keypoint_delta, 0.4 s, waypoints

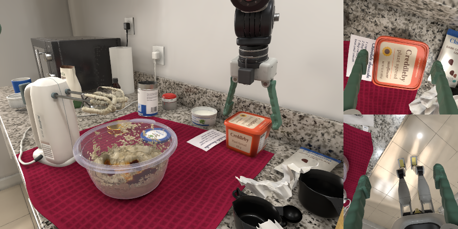R -107 -5 46, 0 100 0, -8 0 -100, 124. L 213 230 557, 14 98 16, 74 0 -67, 124. Camera 327, 0 37 93, 100 1 0

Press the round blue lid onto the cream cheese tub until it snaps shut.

R500500500 L467477505503498495517500509
